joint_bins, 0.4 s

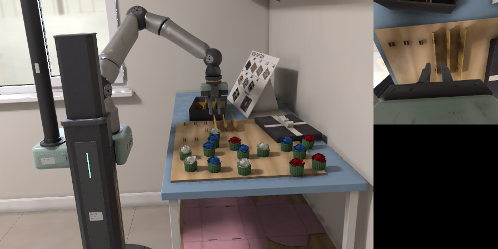R joints 24 47 -66 112 52 58 65, 182 -451 79, 0 -1 -100, -1 -100 1, 25. Torso joints 473. Camera -1297 -344 475, 96 1 -29, -1 -100 -6

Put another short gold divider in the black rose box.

136 136 141 130 138 119 122 58 128
